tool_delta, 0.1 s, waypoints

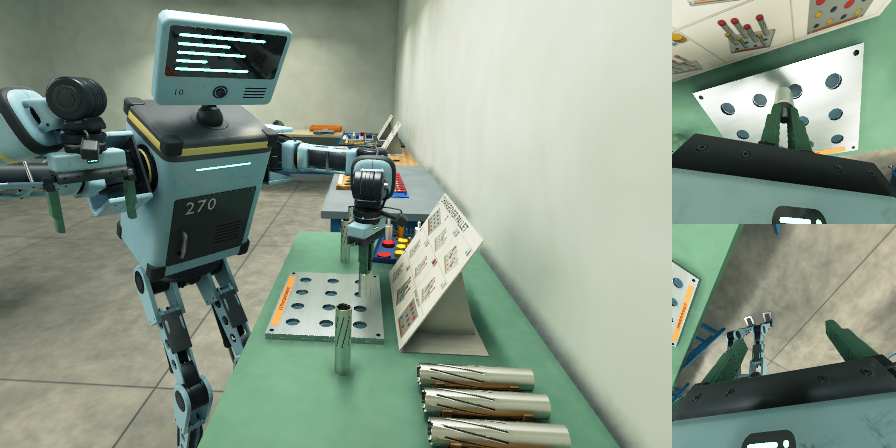R -428 226 747, 1 100 0, -69 1 -73, 110. L 81 418 1001, 0 100 1, -53 1 -85, 11. Base. Camera 542, 0 29 96, 100 -2 0

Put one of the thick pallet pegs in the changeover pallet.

R500500500499499499500 L516549502499500501489 B500500500
